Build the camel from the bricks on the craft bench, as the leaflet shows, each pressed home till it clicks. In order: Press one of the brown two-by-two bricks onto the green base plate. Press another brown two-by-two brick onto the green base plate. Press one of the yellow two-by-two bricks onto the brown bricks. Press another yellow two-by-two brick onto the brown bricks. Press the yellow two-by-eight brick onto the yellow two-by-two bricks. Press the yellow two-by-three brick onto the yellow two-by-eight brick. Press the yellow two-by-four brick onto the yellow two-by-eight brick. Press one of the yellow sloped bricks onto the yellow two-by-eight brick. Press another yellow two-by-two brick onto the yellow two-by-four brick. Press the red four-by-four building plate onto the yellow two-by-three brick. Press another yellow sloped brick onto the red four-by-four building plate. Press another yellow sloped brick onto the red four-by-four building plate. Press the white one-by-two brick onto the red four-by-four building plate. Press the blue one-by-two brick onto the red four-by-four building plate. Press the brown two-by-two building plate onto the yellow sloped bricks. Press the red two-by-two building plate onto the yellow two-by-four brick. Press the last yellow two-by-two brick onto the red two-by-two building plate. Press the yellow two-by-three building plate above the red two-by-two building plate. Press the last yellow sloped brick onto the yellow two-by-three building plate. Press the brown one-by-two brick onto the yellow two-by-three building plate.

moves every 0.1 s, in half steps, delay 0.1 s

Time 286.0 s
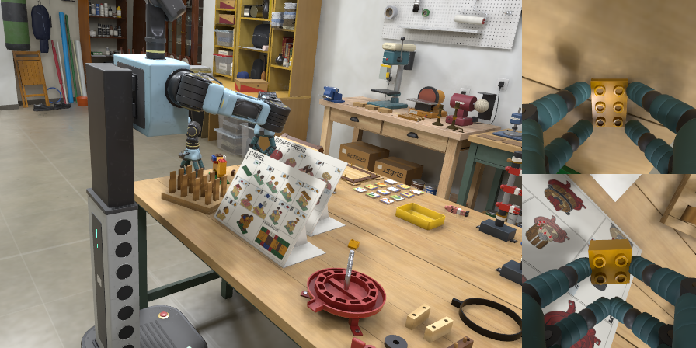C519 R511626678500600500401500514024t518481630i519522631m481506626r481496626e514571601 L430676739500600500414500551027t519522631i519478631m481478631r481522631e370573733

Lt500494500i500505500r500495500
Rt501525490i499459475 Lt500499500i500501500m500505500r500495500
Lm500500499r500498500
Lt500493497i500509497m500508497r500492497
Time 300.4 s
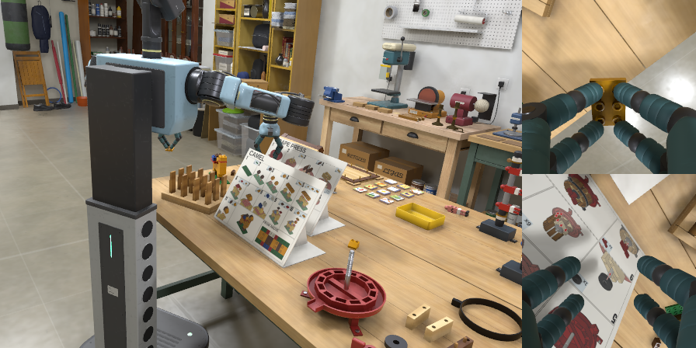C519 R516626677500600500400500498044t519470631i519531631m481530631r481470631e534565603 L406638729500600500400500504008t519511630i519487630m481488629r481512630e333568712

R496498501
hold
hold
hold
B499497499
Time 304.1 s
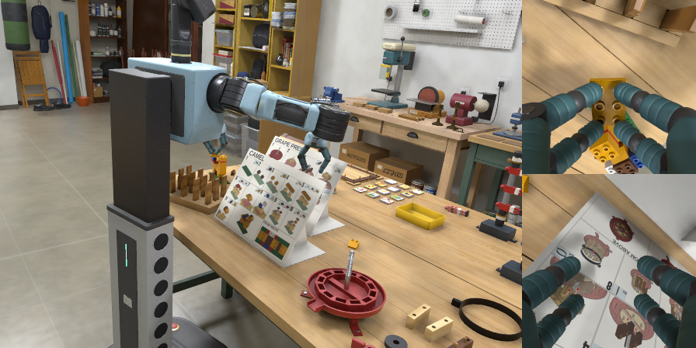C519 R558620627500600501403500523044t519470631i519531631m481530631r481470631e553562550 L459635711500600500402500519008t519511630i519487630m481488629r481512630e384567709

R601566400509524496500 L497492566500438500500
R601584400509526496500 L497500566502438500500
R600596400511528493500 L496508563502444500500
R596602403511528493500 L498514552502456500500
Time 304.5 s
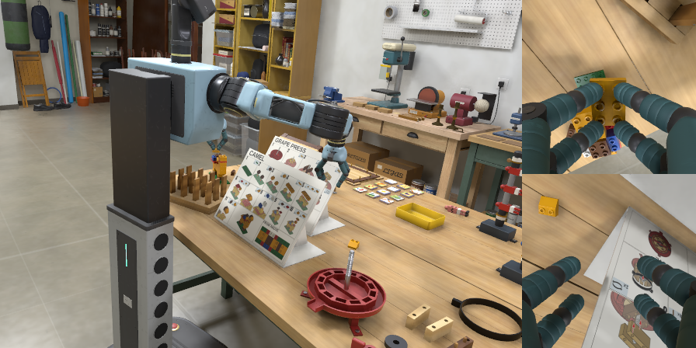C519 R573629612501600506406499535044t519470631i519531631m481530631r481470631e549559538 L459633721500600500401499488008t519511630i519487630m481488629r481512630e384567709

R591608406511526493500 L498518544502466500500
R576612422507522494500 L497518530
R559612439505516495500 L498516517
R536598461503510495500 L498512507500496500500
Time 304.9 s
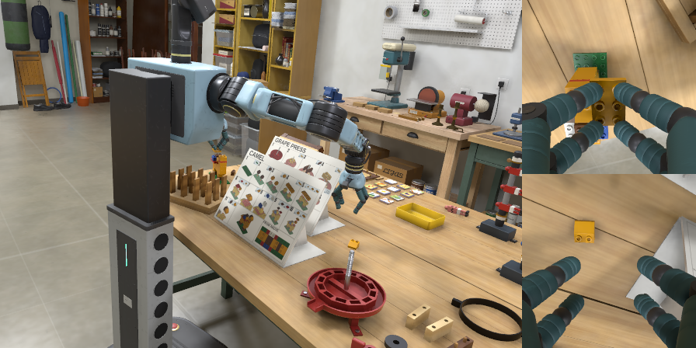C519 R588646598505599511412499548044t519470631i519530631m481530631r481470631e547559534 L459636729500600500406500467008t519511630i519487630m481488629r481512630e386568709

R516578480
R504548491
hold
hold
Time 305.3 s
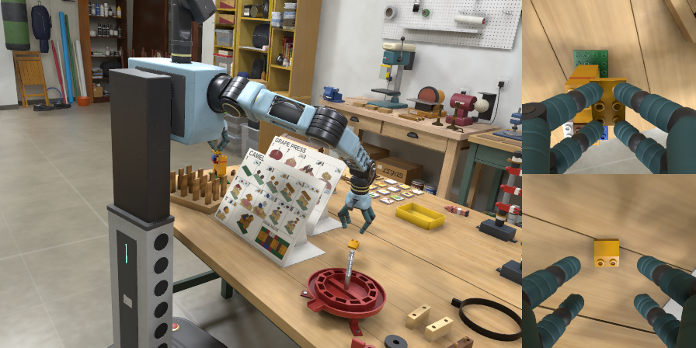C519 R593660593507599512414499552044t519470631i519530631m481530631r481470631e548564537 L459638730499600500406499465008t519511630i519487630m481488629r481512630e387569709

R496502501
hold
hold
hold
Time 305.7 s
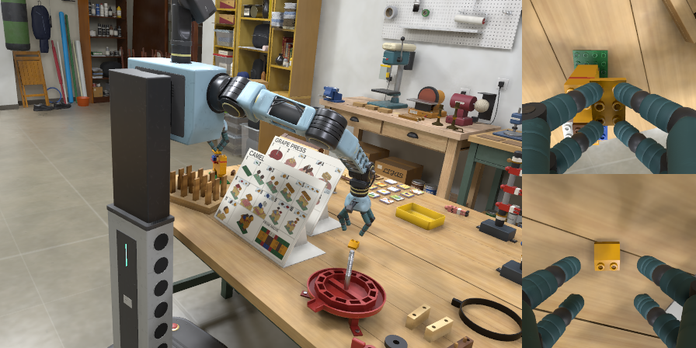C519 R593661593507599512414500552044t519470631i519530631m481530631r481470631e548564537 L459638730500600500406500465008t519511630i519487630m481488629r481512630e387569709

hold
L496500501
R498496500
hold
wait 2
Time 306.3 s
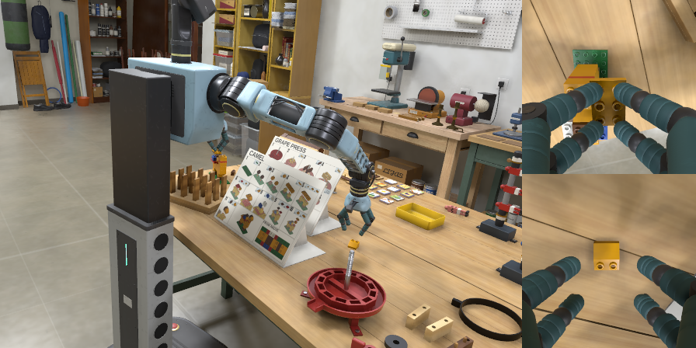C519 R593661593507599512414500552044t519470631i519530631m481530631r481470631e548564537 L459638730500600500406500465008t519511630i519487630m481488629r481512630e387569709

R507520513 L514500505
R516540525 L527500510500502500500
R522556532e513544556 L541502515502504500500
R521558528500502500500 L543504516
R513550520 L531508511
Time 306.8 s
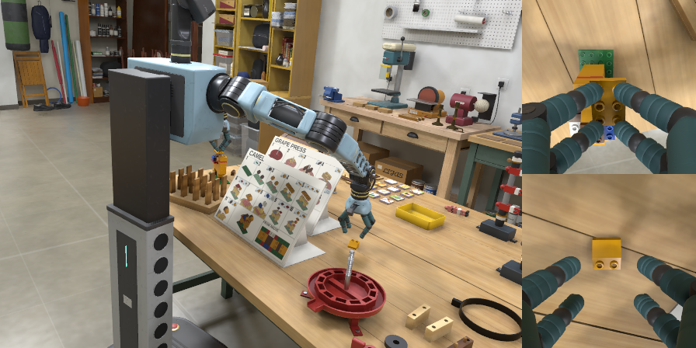C519 R595666596507599512414499552044t519470631i519530631m481530631r481470631e549569542 L462638731499600500406499466008t519511630i519487630m481488629r481512630e390569709

R504540509 L515512505
R501528504 L504516499
R498520500500500498500 L500516498e510500500
L498516499
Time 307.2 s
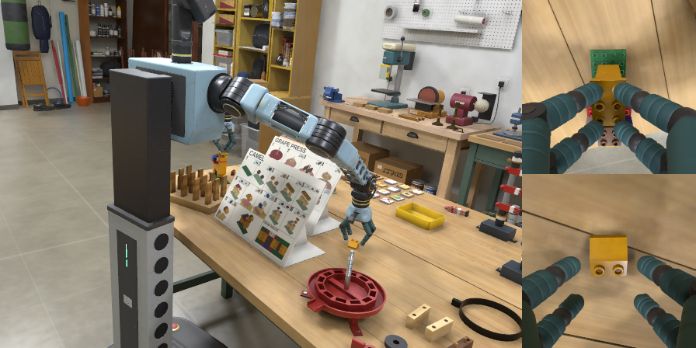C519 R597673599507599512415499552044t519470631i519530631m481530631r481470631e550573548 L467640733499600501406500467008t519511630i519487630m481488629r481512630e395570709

R498506500 L498512500
L498510500
L498508499
L496508499
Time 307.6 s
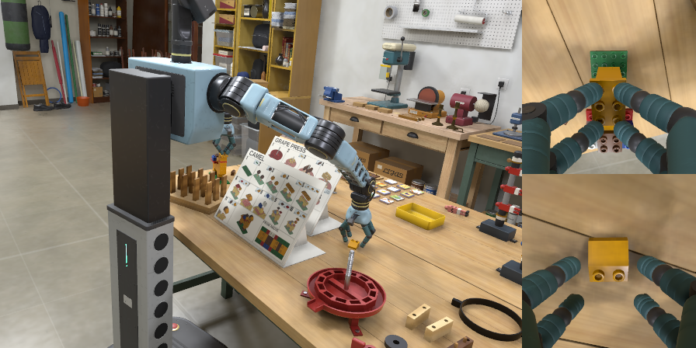C519 R597675599507599512415500552044t519470631i519530631m481530631r481470631e550574549 L467642733500600501406500467008t519511630i519487630m481488629r481512630e396570709

L496512499
R498498500 L496520499
L498528499
L496530499
